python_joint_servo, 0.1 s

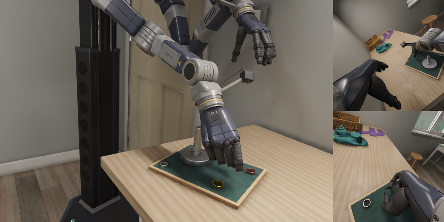R joints -38 52 80 54 -63 -34 47, 673 -180 46, 29 24 -93, 63 -78 0, 12, tips 18 27 107, 18 64 108, 6 45 64, -10 41 57, -21 41 52. L joints -10 37 0 97 13 -95 -8, 548 69 260, 3 -10 -99, -91 41 -7, 96, tips 15 12 123, 21 -106 124, 4 -106 125, -13 -107 122, -28 -104 102. Torso joints 665. Base. Camera 888 -683 323, -62 73 -29, 75 66 6
right.servo_j([-0.669, 0.913, 1.405, 0.939, -1.094, -0.585, 0.816])
right.gripper.move(0.012)
right.move_thumb(0.018, 0.027, 0.107)
right.move_index(0.018, 0.064, 0.108)
right.move_middle(0.006, 0.045, 0.064)
right.move_ring(-0.010, 0.041, 0.057)
right.move_little(-0.021, 0.041, 0.052)
left.servo_j([-0.173, 0.646, 0.007, 1.700, 0.224, -1.652, -0.136])
left.gripper.move(0.096)
left.move_thumb(0.015, 0.012, 0.123)
left.move_index(0.021, -0.106, 0.124)
left.move_middle(0.004, -0.106, 0.125)
left.move_ring(-0.013, -0.107, 0.122)
left.move_little(-0.028, -0.104, 0.102)
torso.move(0.665)
base.move(0.000, 0.000, 0.000)

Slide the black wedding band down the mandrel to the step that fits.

right.servo_j([-0.837, 0.905, 1.471, 1.190, -0.972, -0.679, 0.676])
right.gripper.move(0.000)
right.move_thumb(0.018, 0.030, 0.105)
right.move_index(0.019, 0.059, 0.106)
right.move_ring(-0.011, 0.042, 0.057)
right.move_little(-0.021, 0.042, 0.051)
